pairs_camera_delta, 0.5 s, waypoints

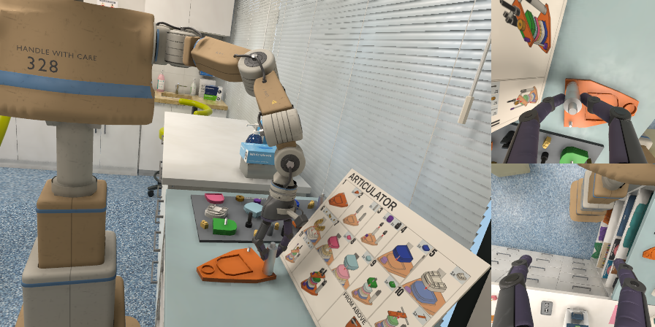R -559 -205 645, -15 94 30, 93 4 36, 126, tips 0 -74 146, 0 74 147. L 60 212 834, -15 94 30, -82 5 -57, 20, tips 0 18 146, 0 -18 147. Base. Camera 509, 15 -94 -30

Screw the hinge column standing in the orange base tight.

R: position x=+0 y=+0 z=+0 rotation rx=+0.0 ry=+0.0 rz=-0.1 | L: position x=+0 y=+0 z=-1 rotation rx=+0.0 ry=-0.1 rz=+0.0 grip=+10 thumb thumb_x=+0 thumb_y=+5 thumb_z=+0 index index_x=+0 index_y=-6 index_z=+0 | base forward=+0 left=+0 turn_left=+0.0
